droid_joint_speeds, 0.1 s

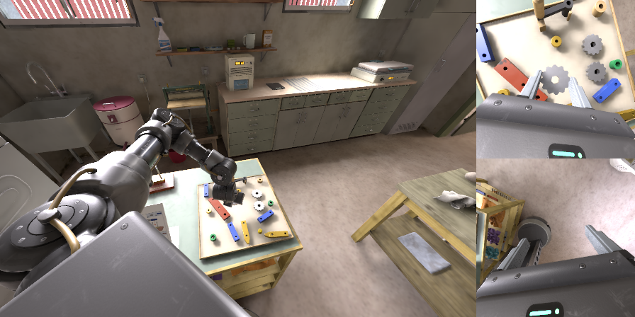R joints -27 134 18 109 -61 31 135, 450 -469 1202, 0 0 -100, 0 -100 0, 110. L joints 82 43 -123 116 -53 -49 -8, 486 326 886, 45 14 -88, 29 -96 0, 52. Torso joints 846. Base. Head 35 41. Camera 120 47 1549, 61 43 -66, 57 -82 0

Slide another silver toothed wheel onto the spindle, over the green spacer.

[-0.01, -0.01, -0.01, -0.02, 0.00, 0.00, -0.03, 0.00, 0.32, 0.68, 0.06, -0.08, 0.44, 0.58, -1.38, 0.61, 0.000, 0.000, 0.000, 0.00, 0.00, 0.00]
